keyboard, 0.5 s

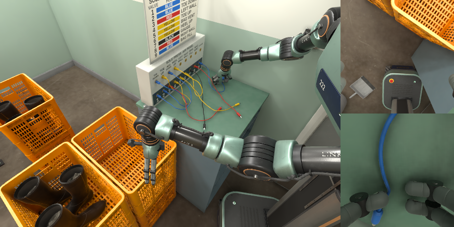R 330 815 1075, 2 96 29, -99 5 -10, 18, tips 0 -18 130, 12 17 131, -12 16 131. L -71 659 379, 0 100 0, 17 0 99, 126, tips 0 75 145, 12 -74 147, -12 -74 147. Base. Camera 823, -1 72 69, 100 2 0

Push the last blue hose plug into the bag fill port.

R> r14 w1 thumb 0 2 0 index 0 -1 0
